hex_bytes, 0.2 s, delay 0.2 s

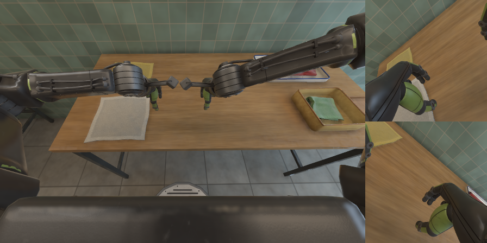R 91 410 363, -2 100 2, -1 -2 100, 47, tips 15 16 125, 24 78 125, 6 78 125, -10 41 66, -21 39 60. L -103 412 360, 5 100 0, 0 0 -100, 47, tips 15 -16 125, 24 -78 125, 6 -78 125, -10 -40 66, -21 -40 59. Base. Head 0 57. Camera 541, 0 84 54, 100 0 0

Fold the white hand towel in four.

8057FD7FE8008008008298008008008008008008008008008008008008008008007FB8037FF800800800824800800800800800800800800800800800800800800800823A7F801800800
